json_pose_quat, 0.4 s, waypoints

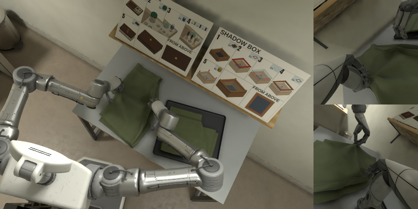R 518 -330 889, 6 0 -100, 79 62 5, 69, tips 12 9 134, 25 93 135, 7 94 135, -11 95 131. L 592 -95 887, 0 0 -100, -88 47 0, 0, tips 18 -49 132, 25 -62 136, 6 -61 135, -11 -55 131. Base. Camera 42 -335 2322, 34 0 -94, 22 -97 8
{"right": {"position": [0.518, -0.330, 0.889], "rotation": [0.025, 0.438, 0.898, 0.013], "gripper": 0.069, "thumb": [0.012, 0.009, 0.134], "index": [0.025, 0.093, 0.135], "middle": [0.007, 0.094, 0.135], "ring": [-0.011, 0.095, 0.131]}, "left": {"position": [0.592, -0.095, 0.887], "rotation": [0.001, -0.516, 0.857, 0.002], "gripper": 0.000, "thumb": [0.018, -0.049, 0.132], "index": [0.025, -0.062, 0.136], "middle": [0.006, -0.061, 0.135], "ring": [-0.011, -0.055, 0.131]}, "base": [0.000, 0.000, 0.000]}

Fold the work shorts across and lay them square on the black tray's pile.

{"right": {"position": [0.511, -0.319, 0.872], "rotation": [0.031, 0.306, 0.951, 0.016], "gripper": 0.070, "thumb": [0.012, 0.008, 0.134], "index": [0.025, 0.094, 0.135], "middle": [0.007, 0.093, 0.135], "ring": [-0.011, 0.094, 0.131]}, "left": {"position": [0.592, -0.095, 0.888], "thumb": [0.021, -0.074, 0.119], "index": [0.022, -0.042, 0.127], "middle": [0.006, -0.052, 0.131]}}
